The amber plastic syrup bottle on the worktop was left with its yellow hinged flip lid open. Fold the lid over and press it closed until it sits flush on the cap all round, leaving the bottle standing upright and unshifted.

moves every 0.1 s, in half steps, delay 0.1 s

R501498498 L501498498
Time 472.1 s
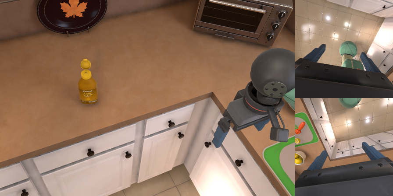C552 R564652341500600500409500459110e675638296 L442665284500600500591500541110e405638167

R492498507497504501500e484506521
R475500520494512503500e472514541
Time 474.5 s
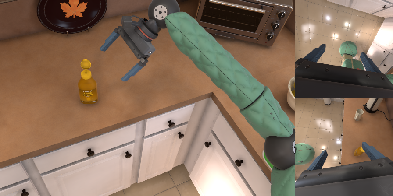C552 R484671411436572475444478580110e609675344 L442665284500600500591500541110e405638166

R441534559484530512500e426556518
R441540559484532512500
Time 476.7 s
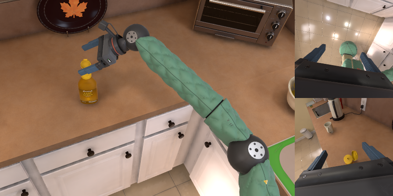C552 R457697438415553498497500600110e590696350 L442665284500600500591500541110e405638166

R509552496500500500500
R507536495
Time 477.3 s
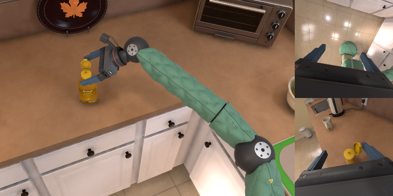C552 R458708435415553498497500600110e598701352 L442665284500600500591500541110e405638166

R510482474
R509486473
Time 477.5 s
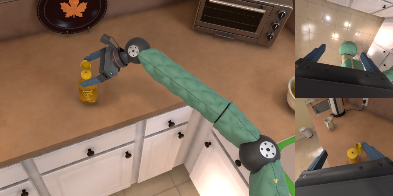C552 R459706432415553498498500600110e601699352 L442665284500600500591500541110e405638166

R503494470
R501500470
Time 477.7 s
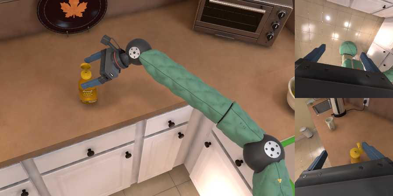C552 R459705429415553498498500600110e604698352 L442665284500600500591500541110e405638166

R499506474
R497510480
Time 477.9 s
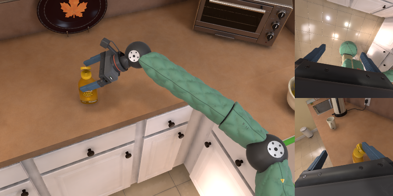C552 R459705426415553498498500600110e606698352 L442665284500600500591500541110e405638166

R497512485
R498512487
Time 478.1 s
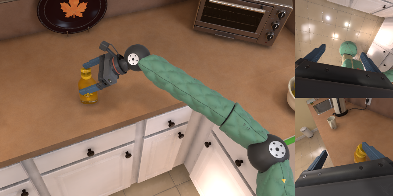C552 R458707424415553498498500600110e607698352 L442665284500600500591500541110e405638166

R500510491
R503510495
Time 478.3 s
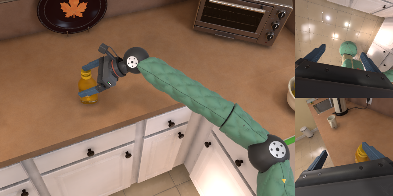C552 R458709423415553498497500600110e608699353 L442665284500600500591500541110e405638166

R505506496
R504504498
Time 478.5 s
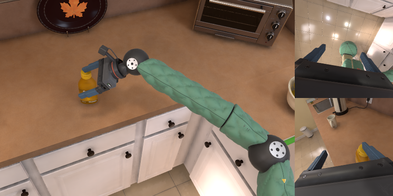C552 R458710423415553498497500600110e608699353 L442665284500600500591500541110e405638166

R504506498
R503506499
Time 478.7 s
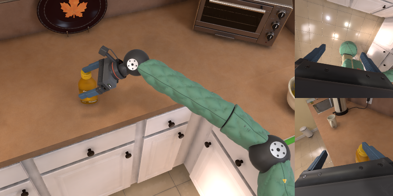C552 R458710423415553498497499600110e609700353 L442665284500600500591500541110e405638166

hold
hold
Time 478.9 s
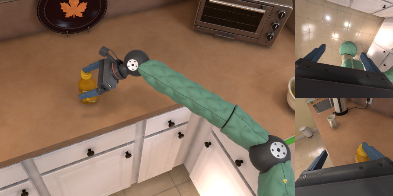C552 R458710423415553499497499600110e609700353 L442665284500600500591500541110e405638166

hold
hold
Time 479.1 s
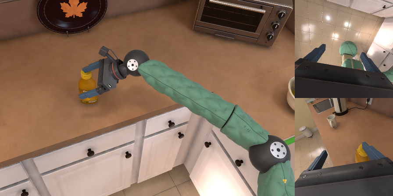C552 R458710423415552499497498600110e609700353 L442665284500600500591500541110e405638166

R504490498e480498498
R504470498
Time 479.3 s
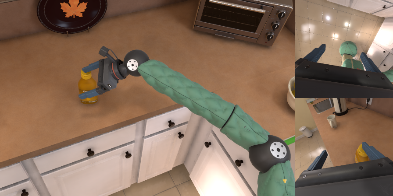C552 R458710423415553499497498600110e609700353 L442665284500600500591500541110e405638166

R509438489
R516418477
